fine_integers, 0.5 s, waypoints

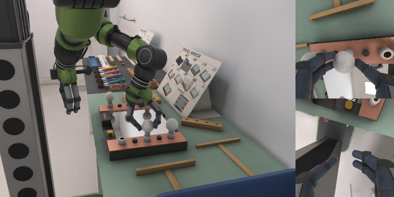R 55 -123 173, 0 0 -100, 34 -94 0, 31, tips 0 -24 145, 12 23 146, -12 23 146. L 307 -180 104, 25 -7 -96, -94 22 -26, 37, tips 0 27 145, 12 -27 146, -12 -27 146. Base. Camera 90 -908 505, 27 89 -37, 96 -28 3
5451,-12262,17250,30928,5380,60,3064,0,-2438,14514,1151,2342,14630,-1151,2331,14616,30682,-17961,10411,-18395,23258,-3160,3735,0,2721,14515,1152,-2708,14631,-1152,-2740,14624,0,0,0

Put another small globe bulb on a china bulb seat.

5501,-12198,17289,30916,5377,66,2989,0,-2464,14565,1151,2421,14624,-1151,2308,14614,30769,-17650,10318,-1579,31035,-4035,2311,0,1517,14215,1152,-1741,14431,-1152,-1687,14356,3,27,2
